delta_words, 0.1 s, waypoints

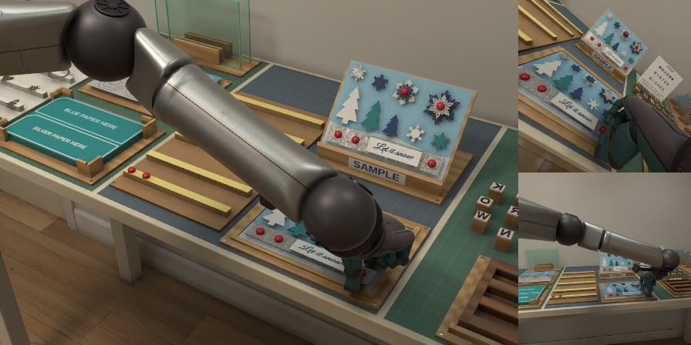R 131 642 659, 3 100 5, 54 -6 84, 10, tips 17 29 107, 18 64 109, 7 44 66, -10 42 60, -22 40 54. Base. Camera 644, -1 58 81, 100 2 0

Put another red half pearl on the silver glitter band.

R up 9 near 1 tipaway 0 close 1t500501500i500501500m500500504r500499503l500500502 B499500500
